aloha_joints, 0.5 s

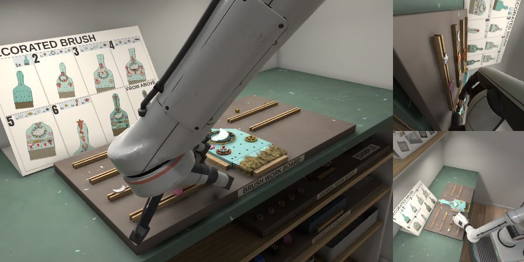R joints -2 5 137 -104 72 52, 450 -228 845, -35 -74 -58, 89 -46 4, 21, tips 24 37 155, 24 96 156, 9 63 94, -14 59 84, -30 57 76. Torso joints 369. Base. Camera 183 320 1205, 44 -80 -41, -89 -46 -4
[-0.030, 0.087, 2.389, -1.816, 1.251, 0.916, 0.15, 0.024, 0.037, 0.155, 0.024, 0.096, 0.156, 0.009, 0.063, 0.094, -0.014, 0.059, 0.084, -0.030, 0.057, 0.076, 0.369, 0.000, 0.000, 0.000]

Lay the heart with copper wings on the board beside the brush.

[-0.080, 0.170, 2.388, -1.920, 1.381, 0.907, 0.04, 0.024, 0.040, 0.154, 0.024, 0.093, 0.155, 0.009, 0.063, 0.094, -0.014, 0.059, 0.084, -0.030, 0.057, 0.077, 0.370, 0.000, 0.000, 0.000]
